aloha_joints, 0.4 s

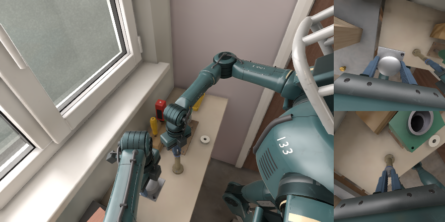R joints 87 15 -96 96 -93 83 -75, 420 1 159, 0 0 -100, -41 -91 0, 11. L joints 105 50 -102 114 99 -86 69, 411 197 246, -1 0 -100, 10 -99 0, 55. Torso joints 385. Base. Camera 203 372 817, 39 -59 -71, -87 -50 -7
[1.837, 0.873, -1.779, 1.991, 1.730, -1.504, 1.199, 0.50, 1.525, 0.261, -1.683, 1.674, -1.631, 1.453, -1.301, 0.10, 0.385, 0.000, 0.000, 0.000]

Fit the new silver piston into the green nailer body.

[1.837, 0.873, -1.778, 1.991, 1.731, -1.504, 1.199, 0.43, 1.649, 0.273, -1.575, 1.687, -1.496, 1.580, -1.306, 0.00, 0.385, 0.000, 0.000, 0.000]
